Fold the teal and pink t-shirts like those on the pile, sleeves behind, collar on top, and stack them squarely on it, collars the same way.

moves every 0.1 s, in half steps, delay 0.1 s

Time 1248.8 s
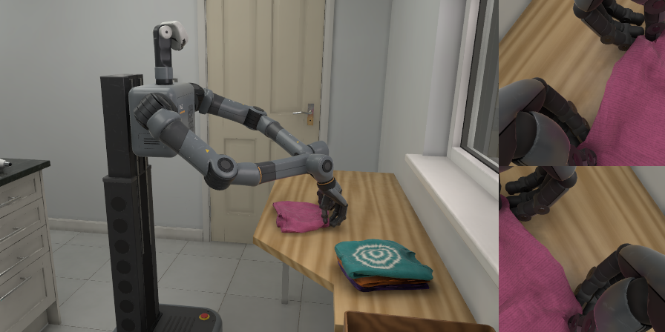C515 R571642607473596493593528525006t517536623i525559625m506559624r486558621e478586572 L576640646476596514417473549006t517464623i525441625m506442624r486441621e507565715

Rt500495500i500504500m500504500r500505500 Lt500506501i500496500m500495500r500496500
Rt500498500 Lt500503500
Lt500500499m500498500
Ri500501500 Li500499500
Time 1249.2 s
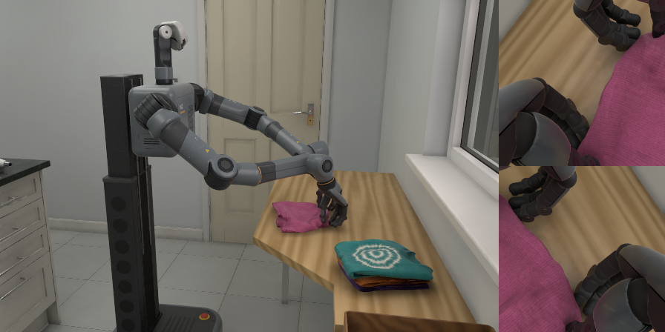C515 R571642607473596493593528525016t517530624i525562625m506563624r486563621e478586572 L577640646476596514417473549016t517470624i525437625m506437624r486437621e507565715

hold
Rt500497500i500503500m500503500r500503500 Lt500503500i500497500m500497500r500497500
Ri500503500
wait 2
Rt500499500i500501500r500501500 Lt500501500i500499500m500499500r500499500
R502496502i500501500 L502496500i500499500r500499500
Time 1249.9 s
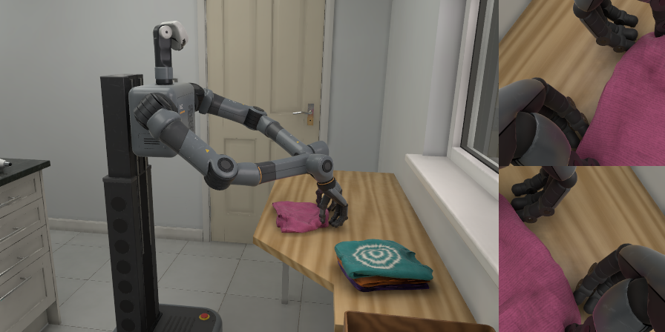C515 R571642607473596493593528525022t517528624i525566625m506566624r486566621e478586572 L577640646476596514417473549021t517472623i525434625m506434624r486434621e507565715

R504492501t500498500i500502500m500501500r500502500 L504492497t500502500i500498500m500498500r500498500
R504490501 L506490497
R504488501t500498500i500502500m500502500r500502500 L506488497t500502500i500498500m500498500r500498500
R504486501 L504486497
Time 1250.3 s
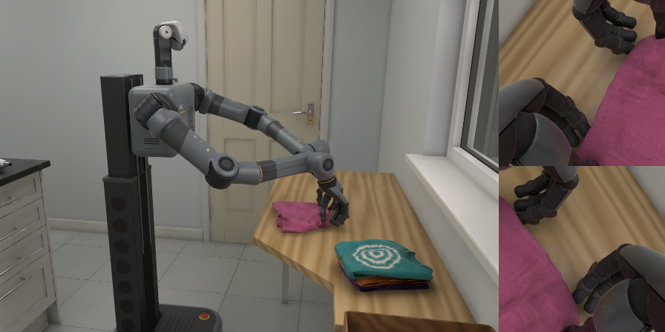C515 R572640608473596493593528525025t517526624i525567625m506567624r486568621e479585573 L577638646476596514417473549025t516474623i525433625m506432624r486432621e507564714

R502484502t500498500i500502500m500502500r500501500 L502484498t500502500m500499500
R500480500i500501500r500501500 L500480500i500499500r500499500
R498474498i500501500r500501500 L498474502i500499500m500499500r500499500
R493468497500500498500 L495468505500500498500
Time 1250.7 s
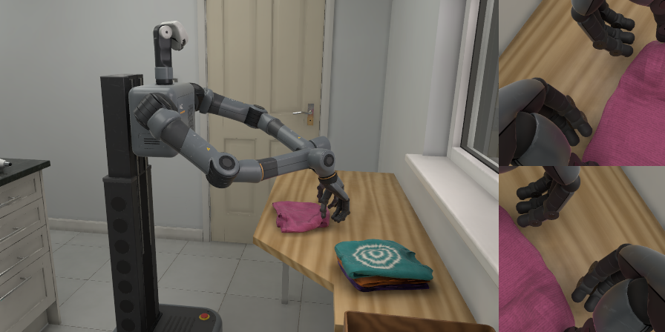C515 R573636608473596493593528525028t517525624i526569625m506569624r485569621e479584572 L578634646476596514417473549027t516475623i525431625m506431624r485431621e507563714

R487460496501500496500t500499500m500501500r500501500 L491460508497500496500i500499500r500499500
R481456495503500493500 L484454511497500494500
R475456494502500489500 L476456514495500493500
R468464493502500489500 L472464517494500491500
